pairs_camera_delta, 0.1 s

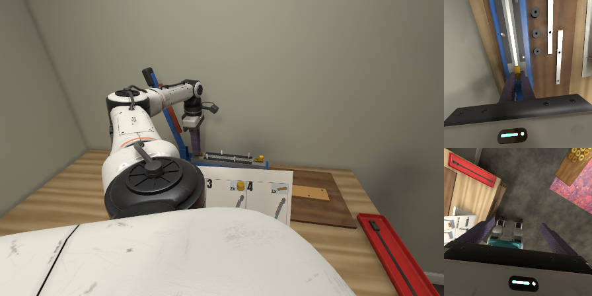R 372 141 -23, 0 85 53, 18 52 -83, 128. L -107 11 835, 0 85 53, -18 52 -83, 15. Base. Head 80 32. Camera 567, 0 -85 -53

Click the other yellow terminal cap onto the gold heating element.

R: position x=+0 y=+0 z=+0 | L: position x=+0 y=+0 z=+0 grip=+17 | base forward=+0 left=+0 turn_left=+0.0
